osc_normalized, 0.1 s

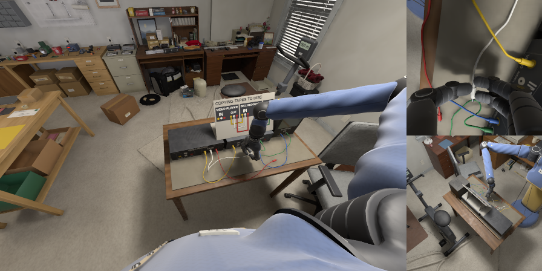R 554 -432 55, 5 -11 -99, 97 23 3, 2, tips 0 -15 159, 15 7 160, -15 12 160. Base. Camera 132 -26 810, 65 -15 -75, -23 -97 0

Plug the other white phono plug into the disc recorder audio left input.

[-0.021, 0.041, 0.024, 0.018, -0.012, 0.175, 1.00, 0.000, 0.007, -0.006, 0.000, -0.007, -0.006, 0.000, -0.007, -0.005, 0.000, 0.000, 0.000]
